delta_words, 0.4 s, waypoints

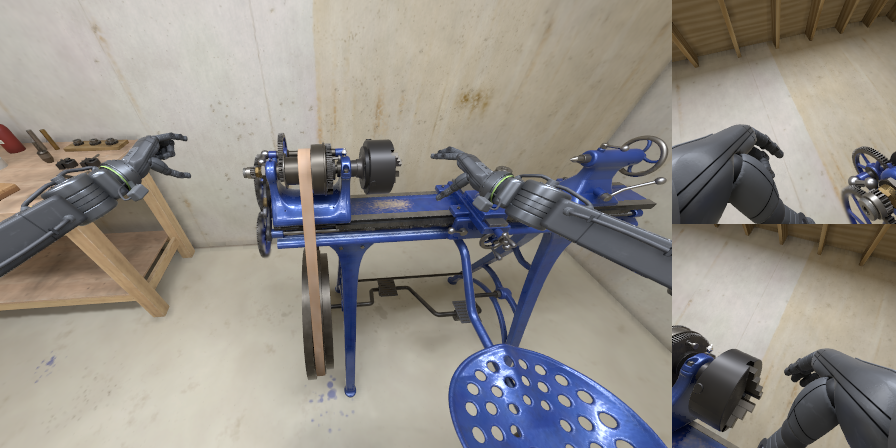R 239 300 494, -49 66 58, -6 -68 73, 81, tips 13 -10 103, 17 89 104, 3 90 105, -10 91 102, -24 88 86. L -348 260 514, 43 54 73, 5 79 -61, 48, tips 12 2 104, 13 -81 105, 5 -37 62, -9 -34 56, -18 -33 50. Camera 492, 0 67 74, 100 0 0

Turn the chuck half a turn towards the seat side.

done
